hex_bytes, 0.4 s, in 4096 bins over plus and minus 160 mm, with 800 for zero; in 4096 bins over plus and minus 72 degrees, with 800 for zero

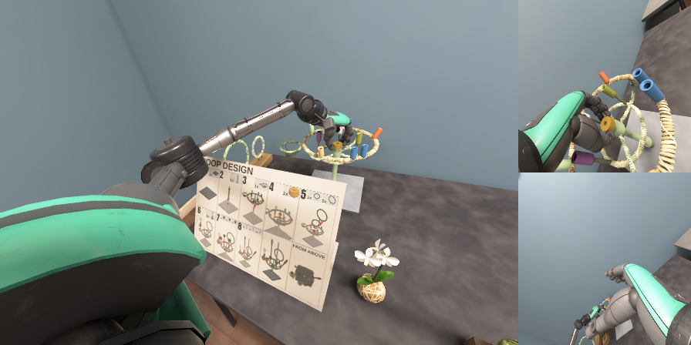R 431 -15 -1, -58 -4 81, 81 5 58, 96, tips 15 -12 123, 21 106 124, 4 106 125, -13 107 122, -28 104 102. L 214 316 555, 14 97 20, -94 20 -28, 27, tips 14 -25 124, 24 -67 125, 6 -67 125, -11 -43 56, -22 -42 51. Base. Head 48 28. Camera 521, -9 57 81, 99 15 0

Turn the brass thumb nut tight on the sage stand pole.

8008008008008008000008008008008008008008008008008008008008008008008077F87FC7457293C2A387FB8247FE7FF7D27FF8007D17FF80381E81C7FB80D819800800800800800
